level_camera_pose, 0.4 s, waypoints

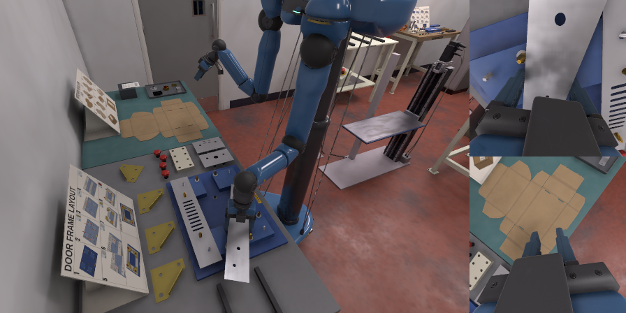R -192 576 1394, -55 81 21, 35 0 94, 30. L 38 807 549, -6 100 -8, -100 -5 4, 79. Base. Camera 861, 2 64 77, 100 -3 0
R452644599445581521535500594030 L510702387494600492400495504079 B500500500

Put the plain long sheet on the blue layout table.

R452644598 L510693390496600493400496501069
